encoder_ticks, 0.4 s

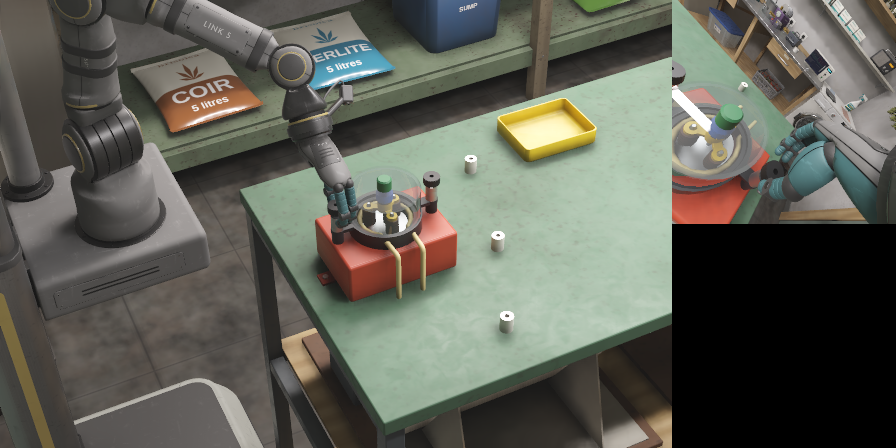R joints 76 -4 37 117 -36 47 72, 323 -300 137, 0 0 -100, 0 -100 0, 35, tips 15 12 105, 20 59 105, 5 59 105. Torso joints 498. Base. Camera -146 -1448 1173, 29 70 -65, 91 -41 -5
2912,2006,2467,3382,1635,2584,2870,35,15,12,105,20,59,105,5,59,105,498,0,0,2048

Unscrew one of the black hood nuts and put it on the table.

2898,1992,2475,3399,1635,2589,2894,24,12,22,104,20,59,105,5,60,105,498,0,0,2048
